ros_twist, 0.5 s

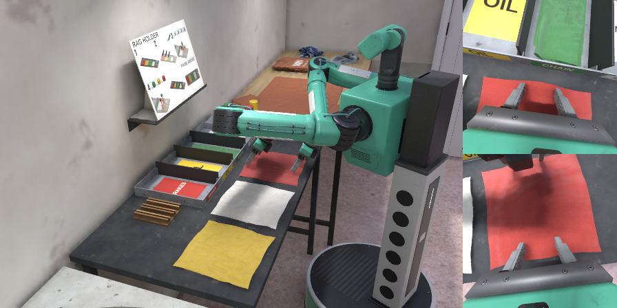R 321 179 30, 41 20 -89, 43 -90 0, 62. L 502 268 29, 45 22 -87, 44 -90 0, 62. Base. Camera -642 1429 922, 65 -59 -47, -69 -73 -3

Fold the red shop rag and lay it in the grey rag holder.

right_twist: {linear: {x: 0.001, y: 0.000, z: -0.027}, angular: {x: 0.00, y: 0.00, z: 0.00}}
right_gripper: {position: 0.062}
left_twist: {linear: {x: 0.000, y: 0.000, z: -0.028}, angular: {x: 0.00, y: 0.00, z: 0.00}}
left_gripper: {position: 0.062}
cmd_vel: {linear: {x: 0.000, y: 0.000}, angular: {z: 0.000}}
